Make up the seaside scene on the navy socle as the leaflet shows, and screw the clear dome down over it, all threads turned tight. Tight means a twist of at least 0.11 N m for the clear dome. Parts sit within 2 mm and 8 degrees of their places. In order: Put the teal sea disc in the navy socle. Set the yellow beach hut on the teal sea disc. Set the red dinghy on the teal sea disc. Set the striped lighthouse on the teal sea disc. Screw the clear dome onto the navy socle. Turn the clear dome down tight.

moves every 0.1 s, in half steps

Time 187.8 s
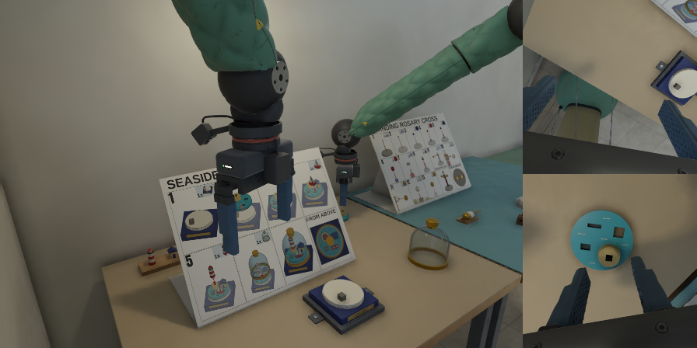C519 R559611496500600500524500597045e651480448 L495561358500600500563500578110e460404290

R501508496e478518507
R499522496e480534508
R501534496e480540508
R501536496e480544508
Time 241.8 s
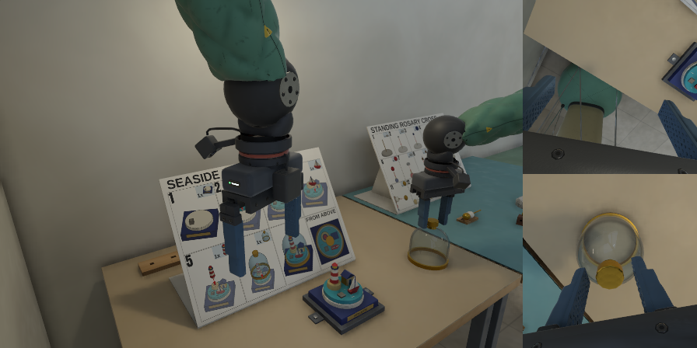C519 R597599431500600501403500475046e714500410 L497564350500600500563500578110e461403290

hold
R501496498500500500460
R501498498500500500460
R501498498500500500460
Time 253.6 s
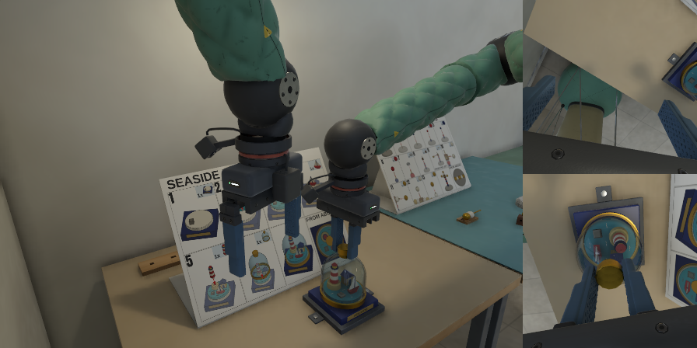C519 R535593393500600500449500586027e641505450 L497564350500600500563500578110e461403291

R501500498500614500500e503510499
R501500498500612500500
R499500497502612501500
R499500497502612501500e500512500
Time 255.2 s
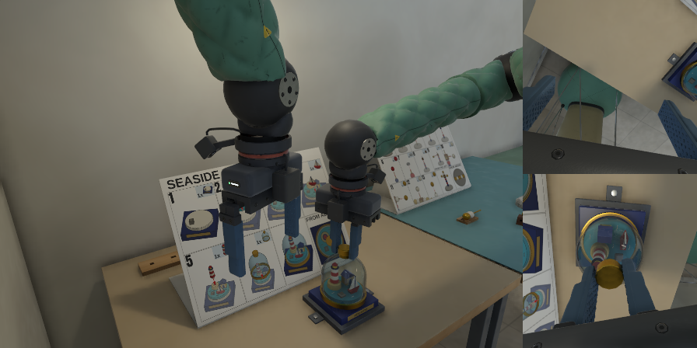C519 R535593393500600500574500433027e645514448 L497564350500600500563500578110e461403291

hold
hold
R501498498500500500516
hold
hold
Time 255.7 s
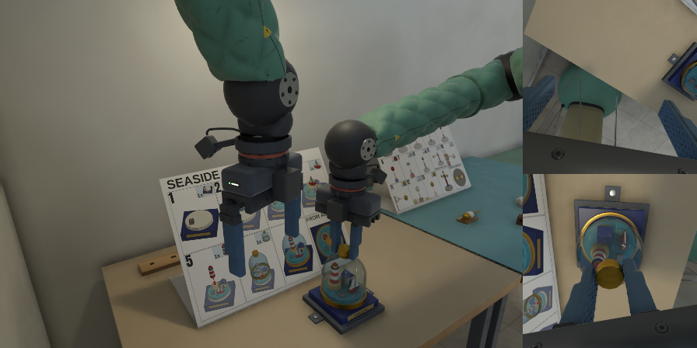C519 R535593393500600500573500432039e645514449 L497564350500600500563500578110e462403291

hold
R499498496500498500500
R499498496500480500500
R501498496502456501500
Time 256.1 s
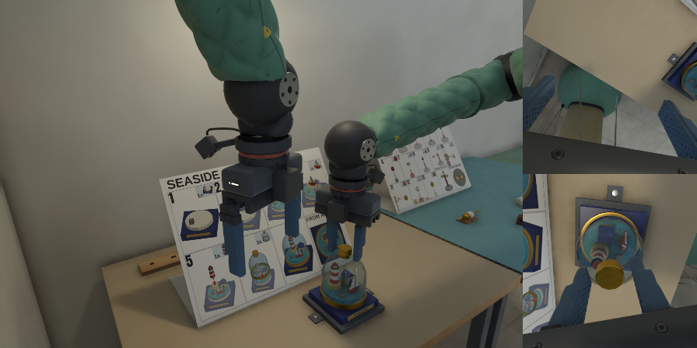C519 R535593393500600500579500439043e645514449 L497564350500600500563500578110e462403291

R501496496502426501500e491492501
R501496496500404500500
R501496498500392500500
R501498498501386498500e494490504
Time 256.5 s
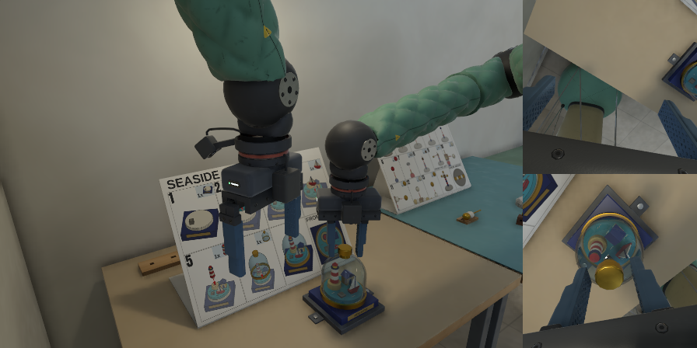C519 R535593393500600500600500505043e644512449 L497564350500600500563500578110e462403291

R501496496500384500500
R499496496500388500500e494486504
R501498498500388500500
R501496498502388501500e490484503
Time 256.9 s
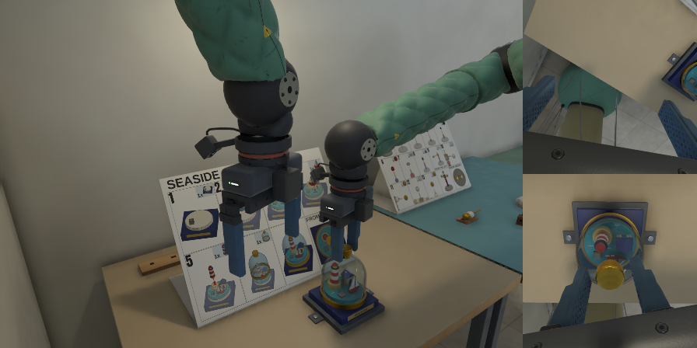C519 R535593393500600500565500576043e643509449 L497564350500600500563500578110e462403291

R501498498500392500500
R501496498500388500500
R501496498500388500500e495488503
R501496498500386500500
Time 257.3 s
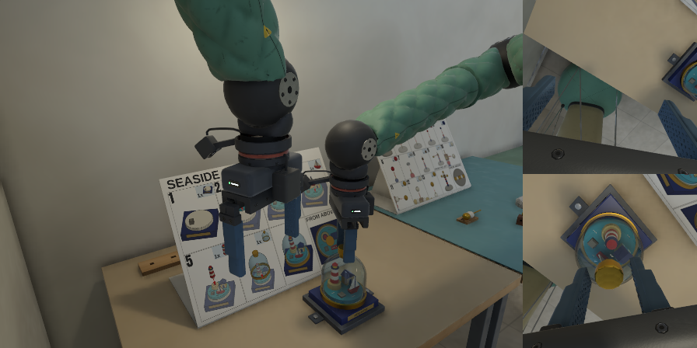C519 R535593393500600500489500599043e643506450 L497564350500600500563500578110e462403291

R499498497500384500500
R499498497500384500500e490488503
R501498496500390500500
R501496496500398500500
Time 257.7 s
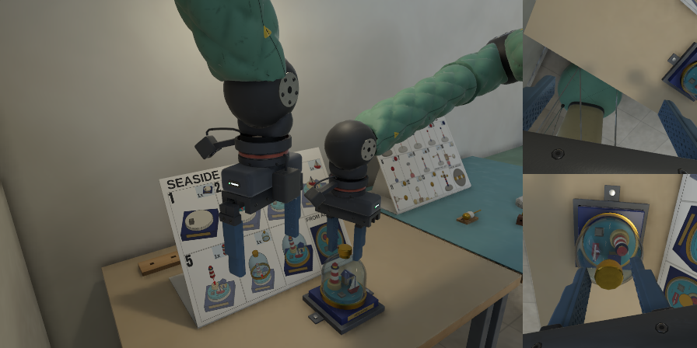C519 R535593393500600500420500560043e641504450 L497564350500600500563500578110e461403290

R501496496500418500500
R499496497500440500500e489488502
R499498497500462500500
R499498497502480501500
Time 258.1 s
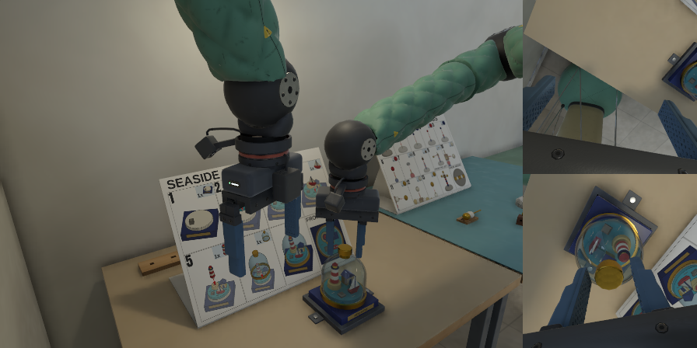C519 R535593393500600500403500524043e640502451 L497564350500600500563500578110e461403290

R501498498502492501478
R501496496500496500500
hold
hold
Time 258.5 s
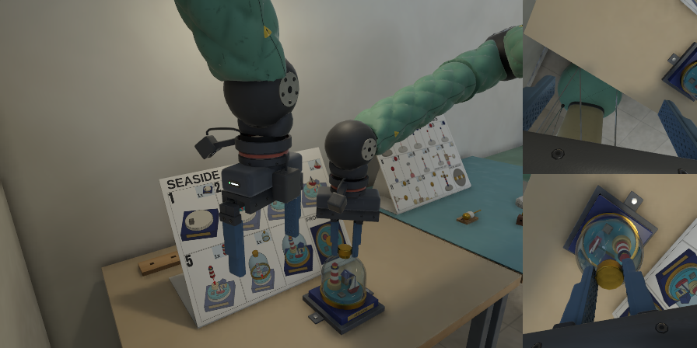C519 R535593393499600500402499522027e641502451 L497564350500600500563500578110e461403290

R501498498
hold
R501498498501514498500
R501498498501536498490
R501498498500566500500
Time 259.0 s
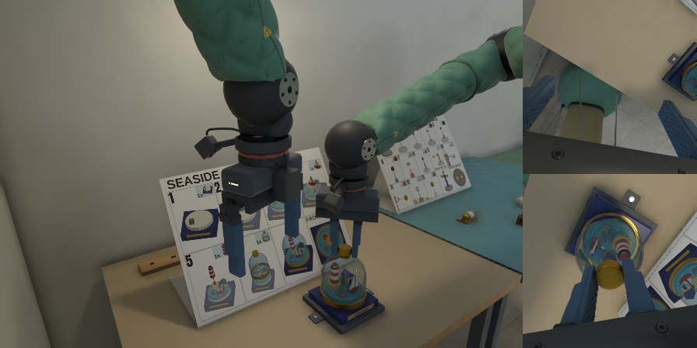C519 R535593393500600500406500533027e641503451 L497564350500600500563500578110e461403290

R501498496500590500500
R501498496500608500500e501512498
R501498496500612500500
R501498496500612500500
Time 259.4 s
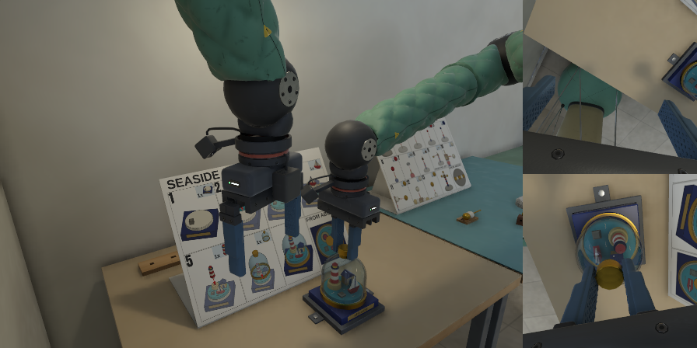C519 R535593393500600500452500587027e642505450 L497564350500600500563500578110e462403291

R501498496500610500500e503512499
R501498496500612500500
R499500496500614500500
R499500496500612500500e498512499
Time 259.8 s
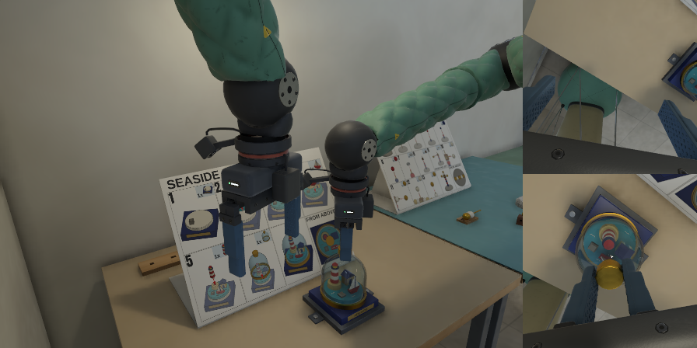C519 R535593393500600500530500595027e643508450 L497564350500600500563500578110e462403291

R499498496500612500500
R499498496500612500500
R499498496499612502500e505512497
R499498496499610502500
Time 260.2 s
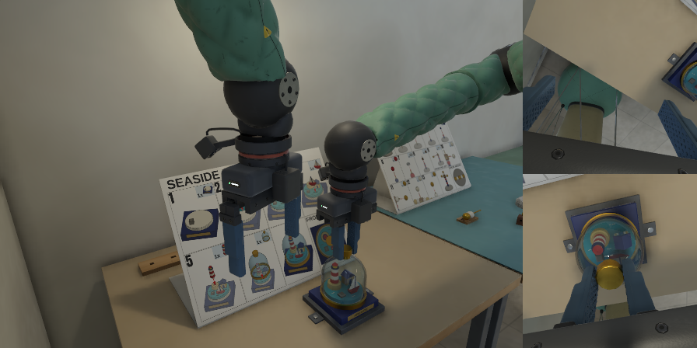C519 R535593393500600500590500544027e643510449 L497564350500600500563500578110e462403291

R499498496500596500500
R499498496500576500500
R501498498502558501500e500504500
R501498498502546501500
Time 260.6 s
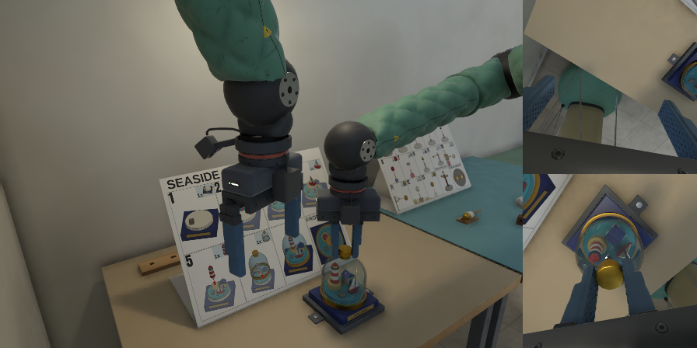C519 R535593392500600500599500487027e644512449 L497564350500600500563500578110e462403291

R501498498500538500500
R501498498499532502500
R501498498499522502500
hold
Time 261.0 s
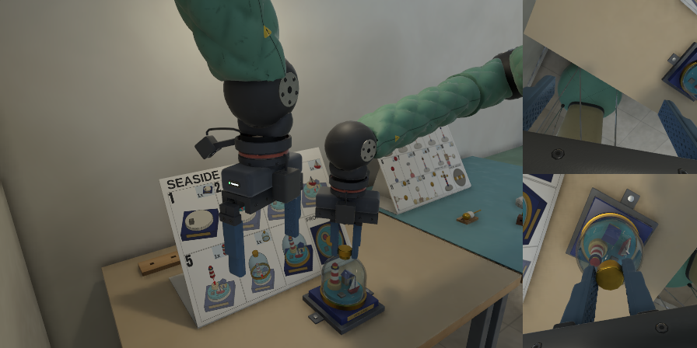C519 R535593393500600500594500466027e645513449 L497564350500600500563500578110e462403291

hold
hold
R499498496503502499516
hold
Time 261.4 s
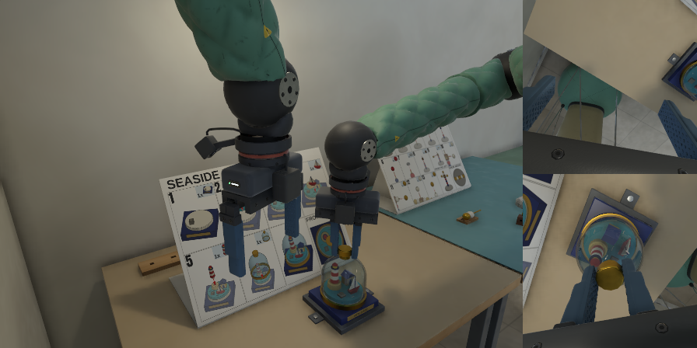C519 R535593393500600501594500466028e644513449 L497564350500600500563500578110e461403291

R499498496500502500500
hold
hold
hold
R501482498
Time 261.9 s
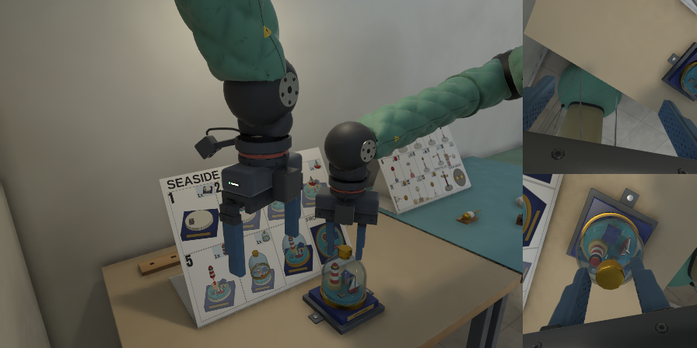C519 R535594392500600500594500465043e644513449 L497564350500600500563500578110e462403291

R503462499
R508438503
R516424508500500500517e528462499
R533420520
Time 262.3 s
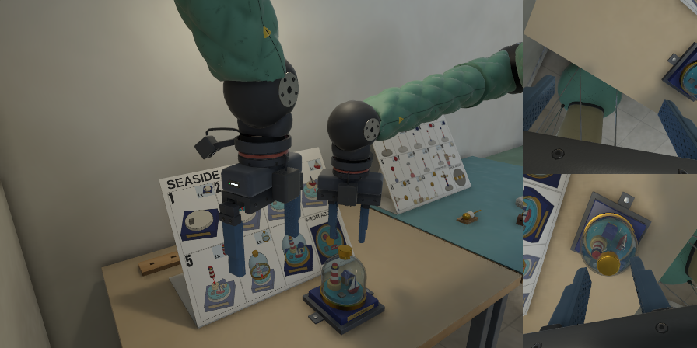C519 R537583394500600500594500465043e648508449 L497564350500600500563500578110e462403291

R545422528
R547434529
R540446524
R526464515
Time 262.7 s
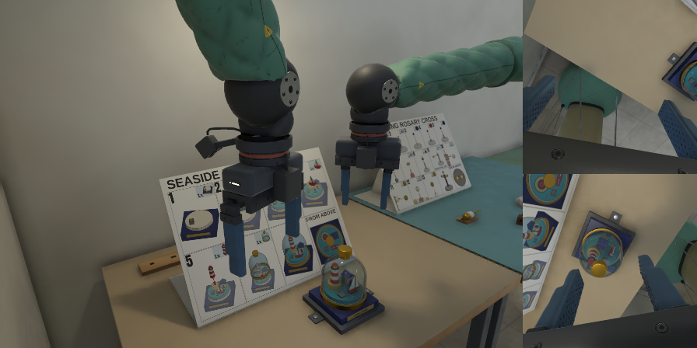C519 R546569400500600500594500465060e662501444 L498564350500600500563500578110e461403290

R516476510
R507486504
hold
hold
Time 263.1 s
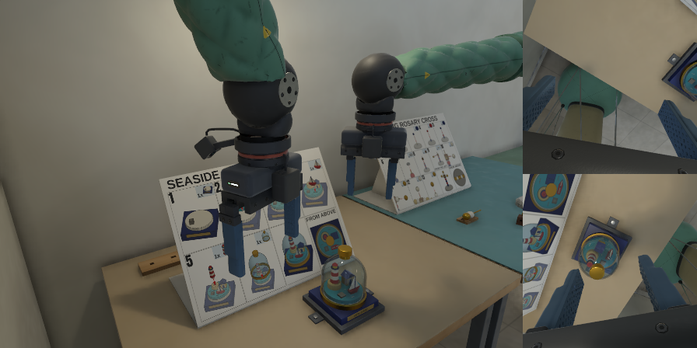C519 R548566401500600500594500465060e666500443 L497564350500600500563500578110e461403290

hold
hold
hold
R499498496
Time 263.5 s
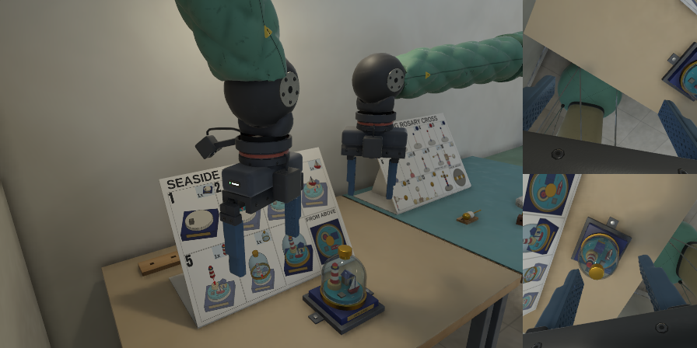C519 R548566401500600500594500465060e666500443 L497564350500600500563500578110e461403290

R499498496
hold
hold
hold
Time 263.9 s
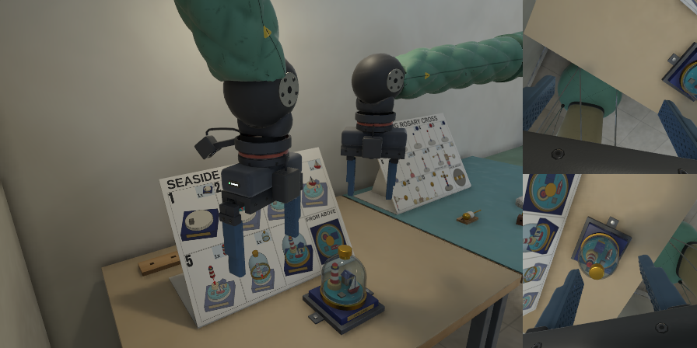C519 R548566401500600500594500465060e666500443 L497564350500600500563500578110e461403290

hold
hold
hold
hold
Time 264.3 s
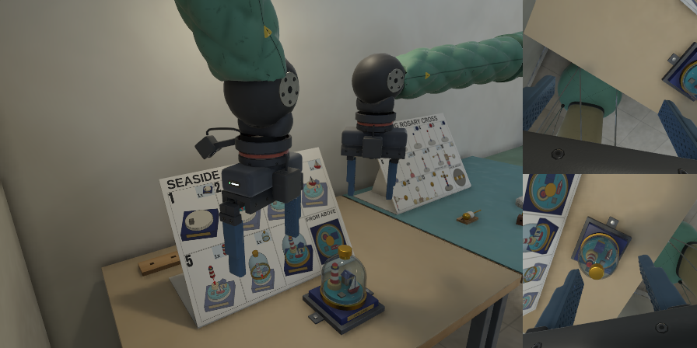C519 R548566401500600500594500465060e666500443 L497564350500600500563500578110e461403290

done
